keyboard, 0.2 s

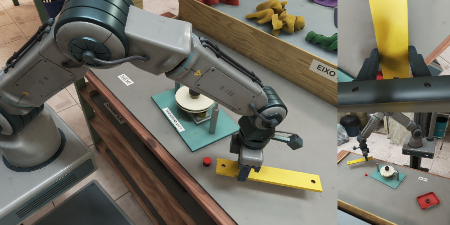R 195 581 378, 1 100 1, -21 1 -98, 44. Base. Camera 661, 0 70 71, 100 0 0

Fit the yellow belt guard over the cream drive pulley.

> a15 r24 w22 e3 x10
